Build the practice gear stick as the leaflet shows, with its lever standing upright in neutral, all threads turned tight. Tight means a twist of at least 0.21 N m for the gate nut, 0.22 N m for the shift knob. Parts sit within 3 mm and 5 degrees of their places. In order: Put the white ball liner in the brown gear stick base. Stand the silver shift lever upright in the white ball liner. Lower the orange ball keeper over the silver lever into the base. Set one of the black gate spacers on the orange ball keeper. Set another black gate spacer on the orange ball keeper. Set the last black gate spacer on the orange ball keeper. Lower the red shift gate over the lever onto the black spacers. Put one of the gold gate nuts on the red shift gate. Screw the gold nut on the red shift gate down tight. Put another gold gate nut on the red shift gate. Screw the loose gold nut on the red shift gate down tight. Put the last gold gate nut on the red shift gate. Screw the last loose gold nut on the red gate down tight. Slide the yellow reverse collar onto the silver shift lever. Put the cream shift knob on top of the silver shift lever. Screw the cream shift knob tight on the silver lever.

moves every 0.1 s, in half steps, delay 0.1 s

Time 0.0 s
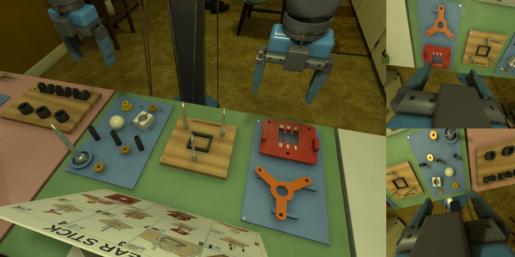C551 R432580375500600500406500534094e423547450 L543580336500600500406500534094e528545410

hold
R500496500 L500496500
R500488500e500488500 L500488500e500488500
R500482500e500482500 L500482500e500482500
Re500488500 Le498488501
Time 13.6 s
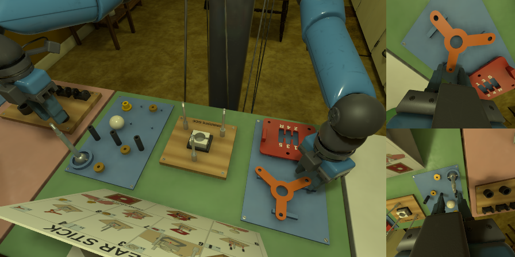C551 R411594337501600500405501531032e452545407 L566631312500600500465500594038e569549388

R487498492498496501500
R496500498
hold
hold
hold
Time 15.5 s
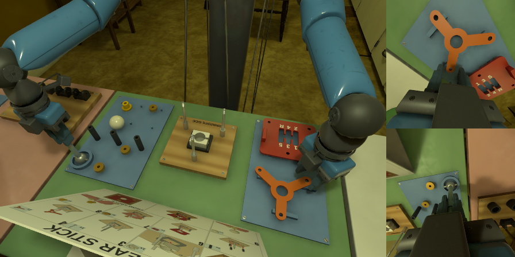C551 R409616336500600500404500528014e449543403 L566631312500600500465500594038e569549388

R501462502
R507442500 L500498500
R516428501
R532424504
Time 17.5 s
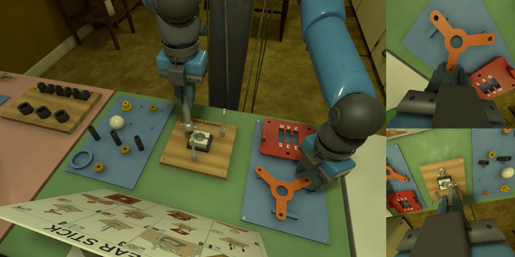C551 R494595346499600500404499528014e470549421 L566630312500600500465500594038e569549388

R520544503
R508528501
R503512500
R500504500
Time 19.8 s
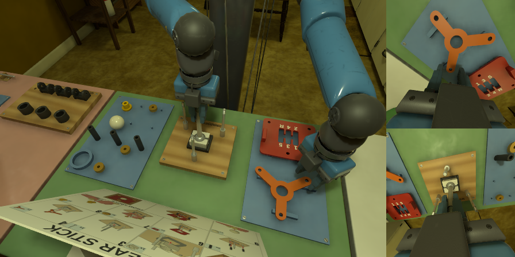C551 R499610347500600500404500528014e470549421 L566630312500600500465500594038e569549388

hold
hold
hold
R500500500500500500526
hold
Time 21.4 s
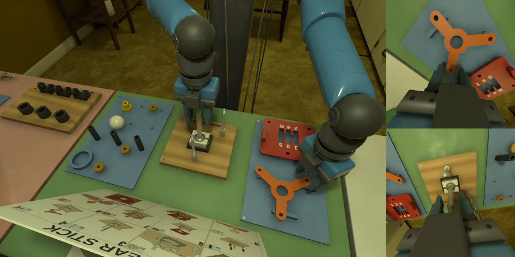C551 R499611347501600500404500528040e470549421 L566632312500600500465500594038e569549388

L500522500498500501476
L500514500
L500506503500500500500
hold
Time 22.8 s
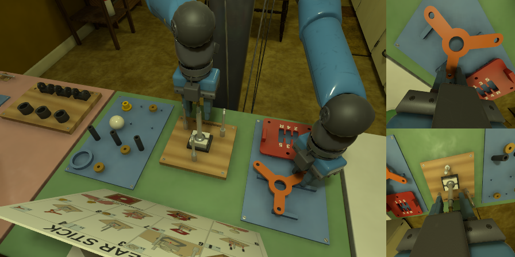C551 R499603347501600500404501528040e470549421 L563631315500600500465500594024e569549392

R460424499 L454416556
R443448499 L449412559
R429480497501502502492 L447414563
R416518496 L445418564
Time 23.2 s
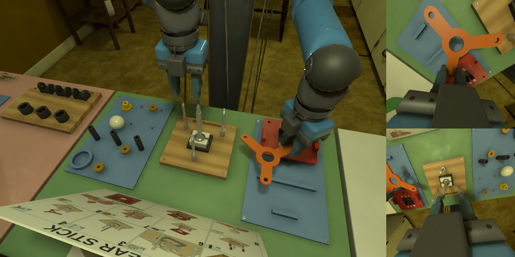C551 R491588347501600500404501528040e469549421 L554613326500600499465501594024e570550405

R409550497 L442418564
R409574497 L436424561
R414588498 L431432557
R424592498 L423446551
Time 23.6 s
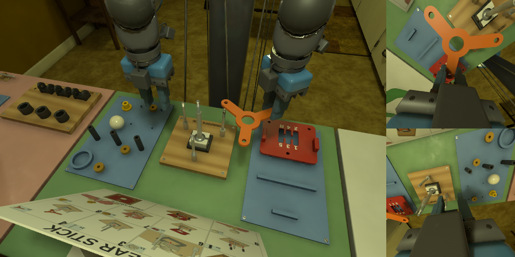C551 R472597346501600501404501529032e467549424 L541596340500600499465501594024e575549412

R434588498 L417458542
R446576497 L419472531
R456562497 L428486523
R472544498 L442500515
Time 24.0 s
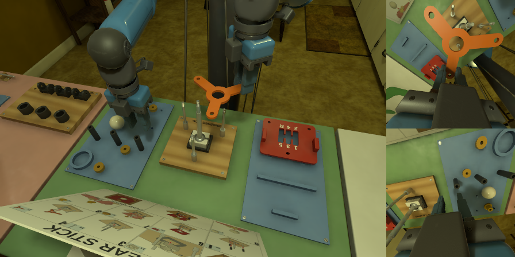C551 R457616345501600501404500529032e465549424 L524586350500600499465501594024e575549407

R486528501 L459514508
R494512502 L476532505
R498502501498500501500 L490546503
L498554501
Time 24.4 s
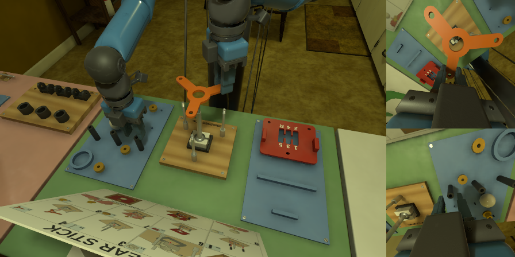C551 R453623345500600500404500529032e465549423 L514589352500600500465500594024e572550404

L500556500
R500500500 L500554500
L500546500
L500528500
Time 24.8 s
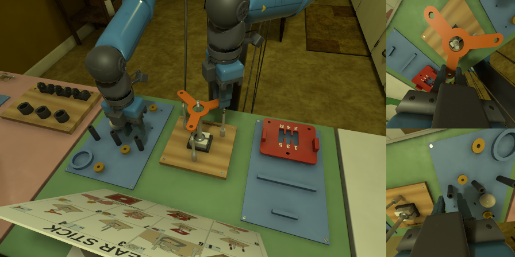C551 R453623345500600500404500529032e465549423 L514602352500600500465500594024e573550405

L500512500
L500504500
hold
hold
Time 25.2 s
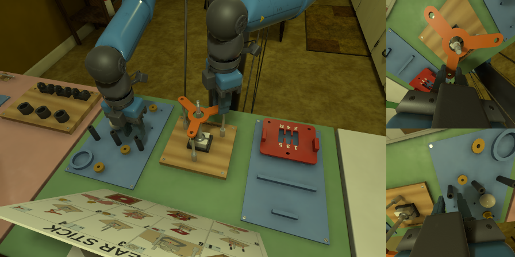C551 R453623345500600500404500529032e465549423 L514606352500600500465500594024e574550405

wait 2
L500500503
L500504503500500503500
L501508502
L501510502
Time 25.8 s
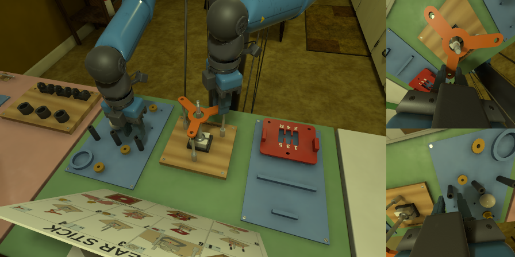C551 R453623345500600500404500529032e465549423 L514607352499600500465500594024e574549406

L500510500
L500508500
L500508500
L500510500
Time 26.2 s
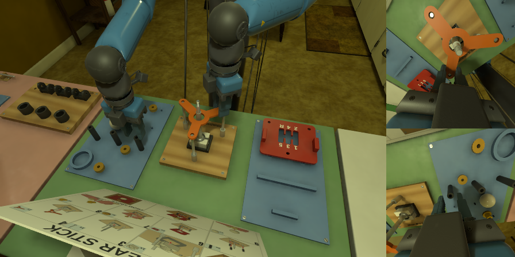C551 R453623345500600500404500529032e465549423 L514609352499600500465500594024e574549406

L500510500
L498510501
L498510501
L500510500
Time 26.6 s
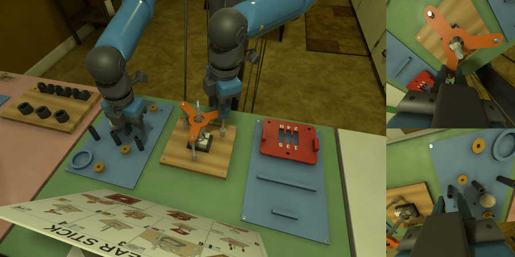C551 R453623345500600500404500529032e465549423 L514612353499600500465500594024e574549406

L500512500
L500500500
hold
hold
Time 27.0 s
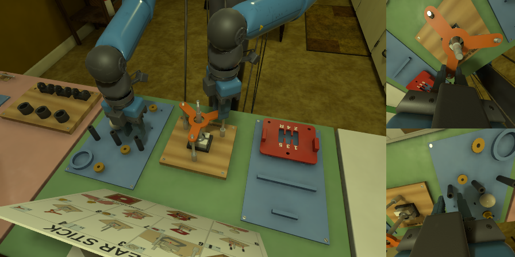C551 R453623345500600500404500529032e465549423 L514612353499600499465500594024e574549406

hold
hold
hold
L502498499
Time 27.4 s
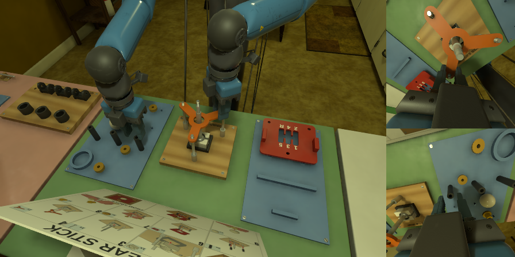C551 R453623345500600500404500529032e465549423 L514612353499600500465500594024e574549406

L502496499
hold
L499502498
L500506500
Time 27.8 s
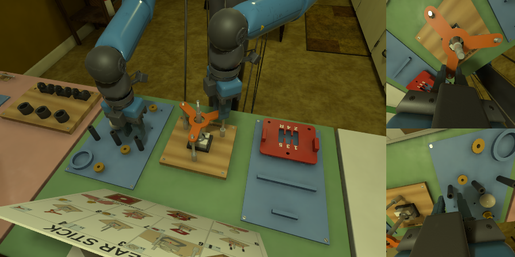C551 R453623345500600500404500529032e465549423 L514612352499600500465500594024e574549406

L500506500
L500506500
L500506500
L500506500
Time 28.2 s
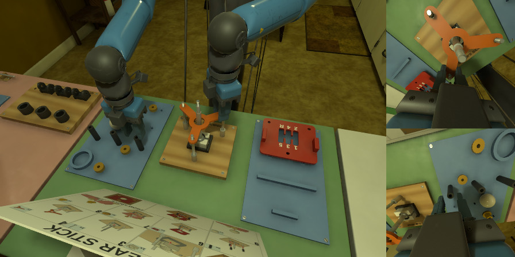C551 R453623345500600500404500529032e465549423 L514613352499600500465500594024e574549406

L500504500
hold
hold
L500524500
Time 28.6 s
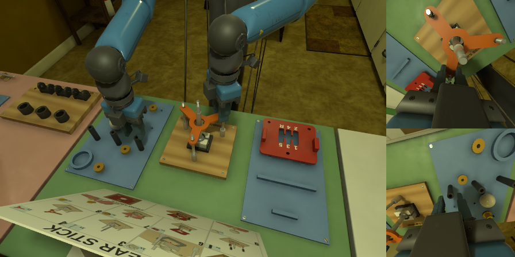C551 R453623345500600500404500529032e465549423 L514614352499600500465500594024e574549406

L500548500
L500556500
L500554500500500500513
L500542500
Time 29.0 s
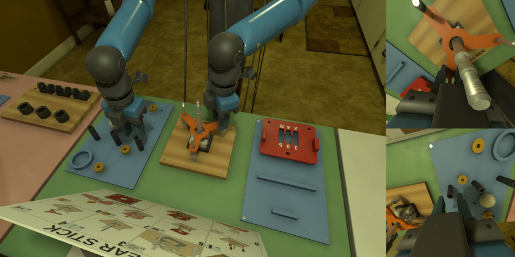C551 R453623345500600500404500529032e465549423 L514624352499600500465500594024e573550405

L500524500
L500510500
hold
hold
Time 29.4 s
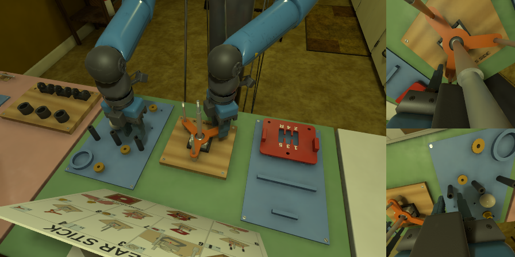C551 R453623345500600500404500529032e465549423 L514629352499600500465500594037e572550404

hold
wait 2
R499516498
R500532497
R500532497
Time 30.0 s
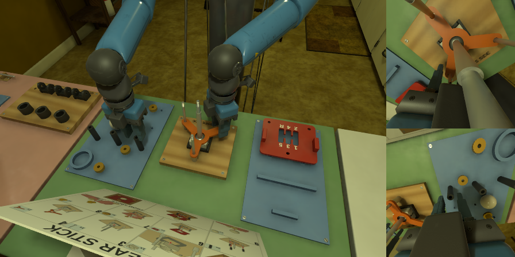C551 R453625345500600500404500529032e465549423 L514629352499600500465500594037e572550404

R499524498500500500477
R500516500
R500508500
hold
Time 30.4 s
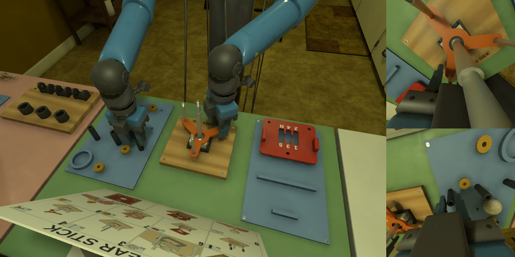C551 R453630345500600500404500529018e464549421 L514629352499600500465500594037e572550404

hold
hold
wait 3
R500500503
hold
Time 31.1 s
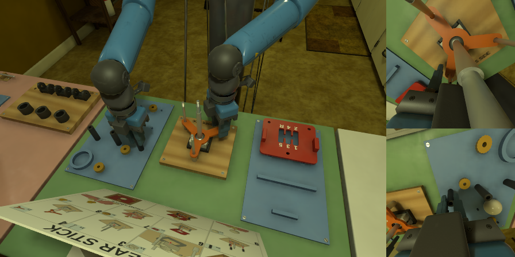C551 R453630345500600500404500529017e464549421 L514629352499600500465500594037e572550404

hold
hold
R500484500 L511492505500496500500
R503464500 L522484514500492500500
R510444503 L539482524500486500500
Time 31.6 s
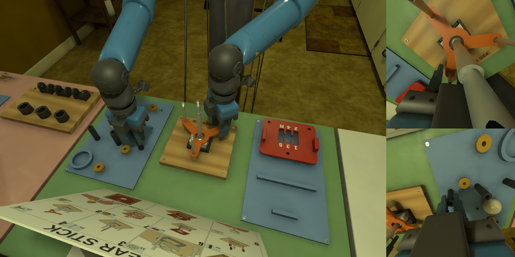C551 R453629345500600500404500529017e465549421 L515629352499600500464500593037e573550405

R517430507 L554484530499480498500
R531420512 L573484533499474498500
R549414517 L588486533500468500490
R568420525 L597494521500464500500
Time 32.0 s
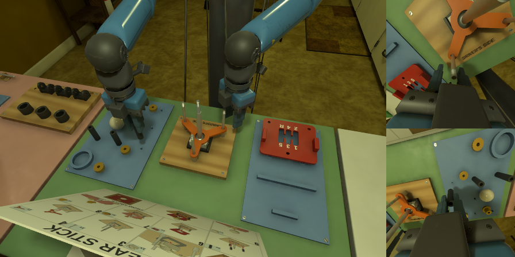C551 R457614346500600500404500529017e465549426 L526625358500600499451500587037e582548414

R581432530 L602500508500462500500
R592446532502498499500 L603502490500460500500
R601454534 L602504471500460497500
R607464529 L598504454500460497500
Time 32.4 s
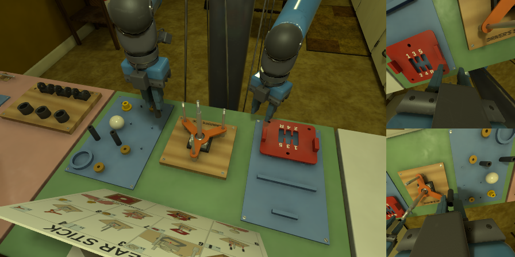C551 R474599352499600500404499528017e466550432 L549624360498600500428499569037e583544430

R610470519 L596504445500460497500
R611480506 L591506442499464496500
R606492497 L583510445499468496500
R595502488 L569512452499474498500
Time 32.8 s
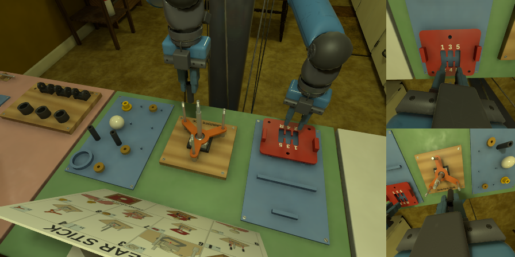C551 R497592357499600500404499528017e467550429 L569625350499600500411499545027e570546427

R578510485 L553510464499480498500
R558514488 L534510475500486497500
R537516490 L521508485500492497500
R518514494 L510504493499496498500
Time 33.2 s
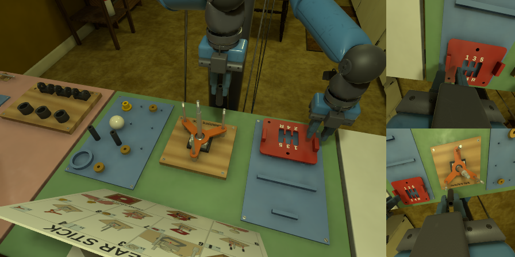C551 R514594354499600500404499528017e473549421 L581628342500600500405500530027e567548418

R506508498
R500504500 L500500500500500500500
hold
hold
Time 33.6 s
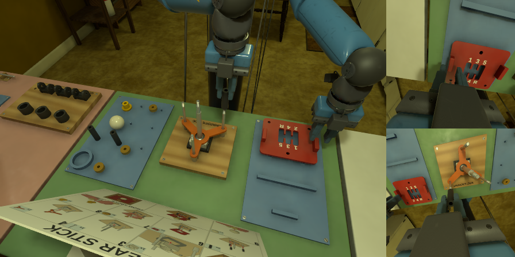C551 R517596354500600500404500528017e474549420 L583628341500600500404501528027e567548417

hold
hold
R500500500
R500504500
R500508500
